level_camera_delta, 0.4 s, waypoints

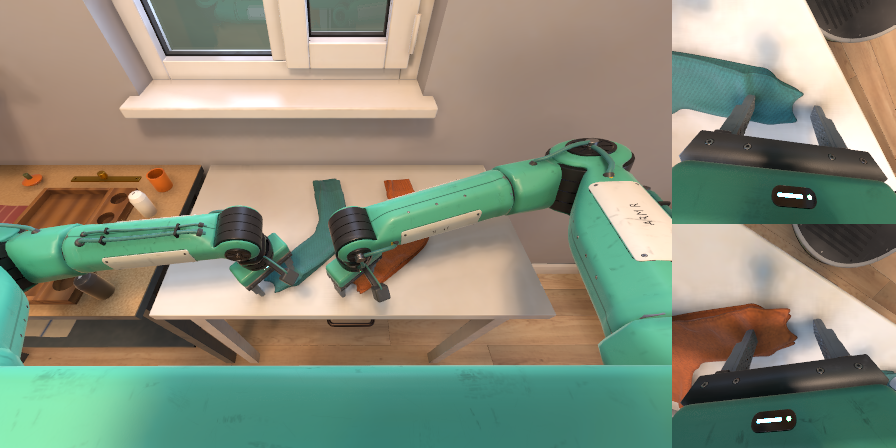R 46 575 268, 9 99 7, -77 11 -62, 76. L -140 574 272, 9 99 8, -72 12 -68, 76. Base. Head 0 53. Camera 1375, 0 80 60, 100 0 0

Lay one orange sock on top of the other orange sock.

R500505500500499499500 L500505500499499500500 B500500500 E502500
